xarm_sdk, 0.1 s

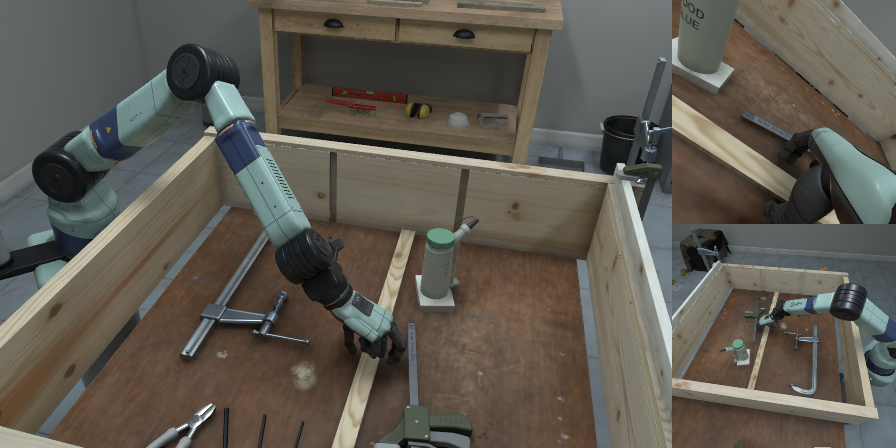R 395 -582 19, 3 -3 -100, 70 -71 4, 56, tips 15 12 124, 24 83 125, 6 84 125, -10 40 66, -21 39 59. Camera -68 -1243 820, 42 72 -55, 87 -50 1
arm.set_servo_cartesian([395.0, -581.7, 18.8, 177.8, -0.1, 44.7])
arm.set_gripper_position(499)
arm.move_thumb(15.3, 12.3, 124.2)
arm.move_index(23.8, 83.5, 125.3)
arm.move_middle(6.4, 83.8, 124.9)
arm.move_ring(-10.0, 39.8, 66.3)
arm.move_little(-21.5, 39.2, 59.2)

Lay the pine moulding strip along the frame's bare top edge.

arm.set_servo_cartesian([394.7, -581.9, 10.3, 177.8, -0.1, 44.7])
arm.set_gripper_position(494)
arm.move_thumb(15.3, 10.3, 124.2)
arm.move_index(23.8, 81.7, 125.3)
arm.move_middle(6.4, 82.2, 125.0)
arm.move_ring(-10.0, 40.7, 65.7)
arm.move_little(-20.4, 39.2, 59.4)
